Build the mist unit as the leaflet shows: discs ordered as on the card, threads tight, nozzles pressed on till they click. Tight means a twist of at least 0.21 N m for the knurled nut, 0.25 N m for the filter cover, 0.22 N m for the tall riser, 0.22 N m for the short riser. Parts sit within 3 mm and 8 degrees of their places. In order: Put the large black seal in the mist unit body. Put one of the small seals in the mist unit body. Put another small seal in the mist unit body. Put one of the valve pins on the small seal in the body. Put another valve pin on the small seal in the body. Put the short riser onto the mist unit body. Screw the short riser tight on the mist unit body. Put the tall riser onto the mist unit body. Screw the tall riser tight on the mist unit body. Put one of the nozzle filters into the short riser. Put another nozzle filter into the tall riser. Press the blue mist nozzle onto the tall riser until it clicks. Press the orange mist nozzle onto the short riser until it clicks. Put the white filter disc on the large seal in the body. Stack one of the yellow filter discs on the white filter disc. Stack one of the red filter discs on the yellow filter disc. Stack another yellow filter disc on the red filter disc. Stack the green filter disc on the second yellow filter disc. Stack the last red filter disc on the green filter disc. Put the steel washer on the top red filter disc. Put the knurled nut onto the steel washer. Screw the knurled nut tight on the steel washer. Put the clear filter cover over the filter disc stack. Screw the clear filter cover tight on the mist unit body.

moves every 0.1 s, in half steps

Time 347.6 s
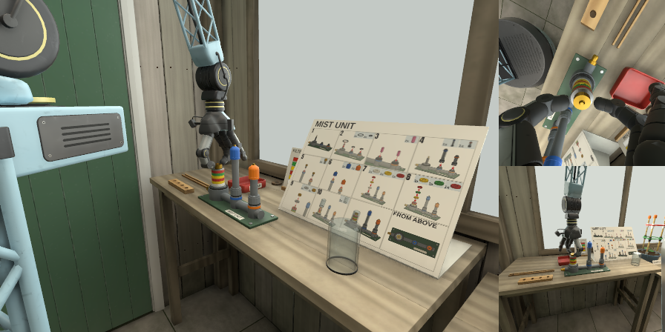C514 R473550460500600500540500592039t500468658i530619661m500530660r470622660e444379418

R500500500501392502500r500503497
R498500499501392502500i500504497r500503497
R498500499499392502500
R498500499500394500500i500501499
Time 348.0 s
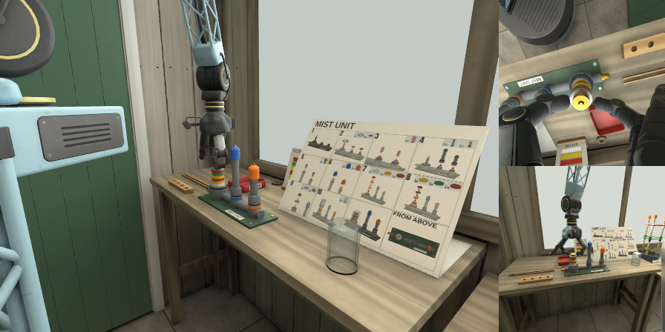C514 R473550460500600499459501591038t500468658i530624657m500530660r470624657e453379412

R500500500502394501500e539504477
R500500500501392502500
R500500500499392502500
R501500498500398500500
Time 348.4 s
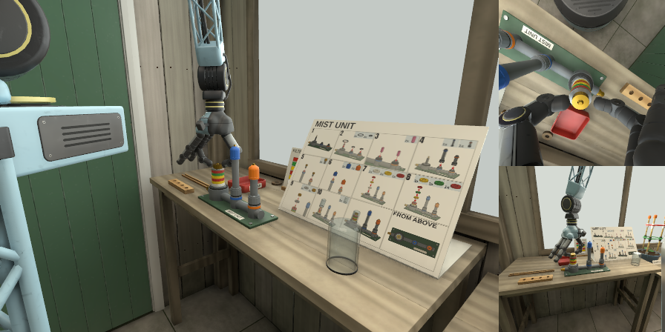C514 R473550460500600499405500533038t500468658i530625657m500530660r470624657e463380407

R498500499502434501500
R500500500500476500500
R500500500500498500500
hold
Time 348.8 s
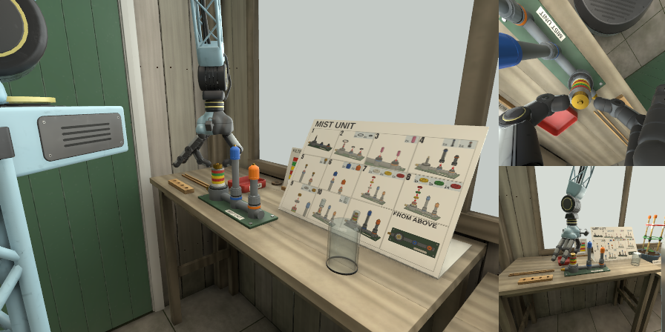C514 R472550460500600500401500513038t500468658i530625657m500530660r470624657e466381404

Rt500501500m500499500
Rt500505500m500495500
R500500500500502500500
Rm500495500
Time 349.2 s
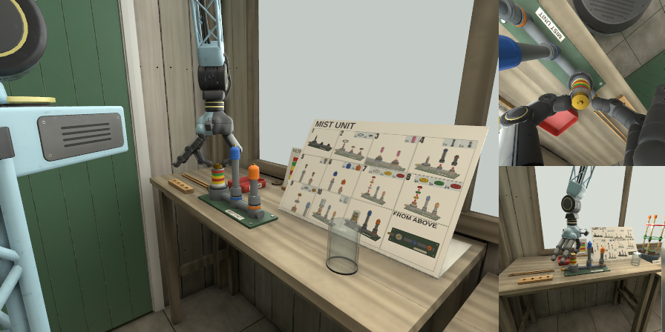C514 R473550460500600500401500514030t500472658i530625657m500526660r470624657e466381404

R500500500500502500500t500498500m500495500
R500500500500504500500t500498500m500495500
Rm500495500
R500498500500502500500m500495500
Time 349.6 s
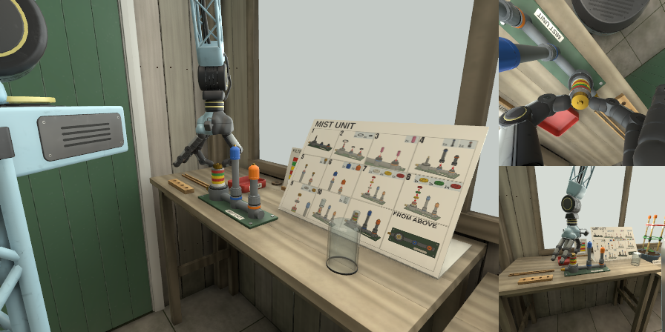C514 R472550460500600500401500516027t500470658i530625657m500521660r470624657e466381405

R500500500500506500500t500506498i500499501m500493497r500498502
R500500500500532500500t500512495i500495504m500485491r500493506
R502500501500564500500t500516493i500492507m500478486
R502500501500584500500i500492506r500492506
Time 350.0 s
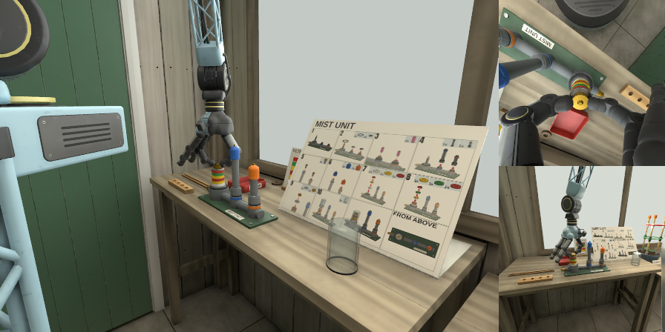C514 R472550460500600500412500547022t500474657i530619662m500519659r470619662e463380406

R502500501498590499500t500515494i500492506m500477487r500492506
R500500500498592499500i500492506m500476487r500492506
R500500500500590500500i500492505r500492505
R501500498500574500500t500514493i500492505r500492505
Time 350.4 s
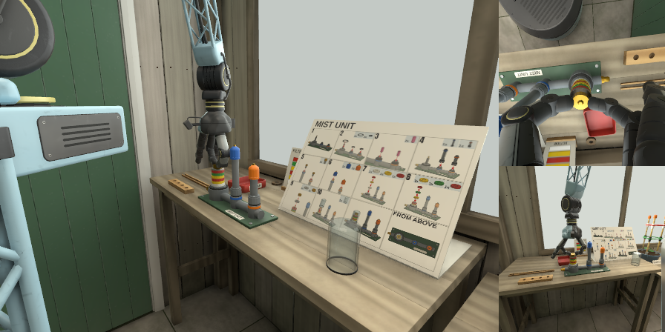C514 R473550461500600500461500592021t500475657i530609669m500520660r470609669e455379411

R501502498500554500500i500492505r500492505
R501502498500546500500i500492505r500492505
R501502498500544500500i500493504r500492504
R501502498500544500500
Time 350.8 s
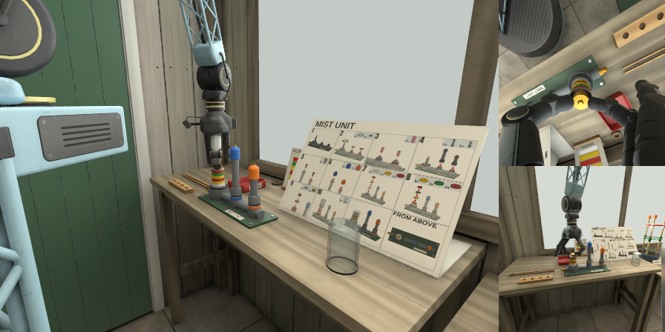C514 R473550461499600500497500600021t500475657i530600674m500520660r470599674e451379413

R501502498500544500500
R501502498498544499500i500498501r500496501
R501502498498546499500
R501502496501546498500
